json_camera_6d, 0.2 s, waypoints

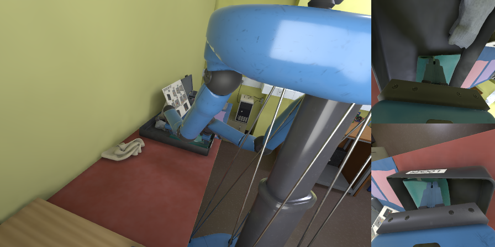R 141 126 1259, 2 62 79, -35 74 -57, 3. L -97 60 1317, 2 62 79, 34 -74 57, 3. Base. Camera 704, 14 -88 -45
{"right": {"position": [0.141, 0.126, 1.259], "rotation": [0.938, 0.262, -0.227, -0.346, 0.744, -0.572], "gripper": 0.003}, "left": {"position": [-0.097, 0.060, 1.317], "rotation": [-0.939, -0.257, 0.227, 0.342, -0.745, 0.572], "gripper": 0.003}, "base": [0.000, 0.000, 0.000]}

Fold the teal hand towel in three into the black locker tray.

{"right": {"position": [0.135, 0.140, 1.251], "rotation": [0.938, 0.263, -0.227, -0.346, 0.755, -0.557], "gripper": 0.000}, "left": {"position": [-0.102, 0.074, 1.309], "rotation": [-0.939, -0.259, 0.228, 0.344, -0.756, 0.556], "gripper": 0.000}, "base": [0.000, 0.000, 0.000]}
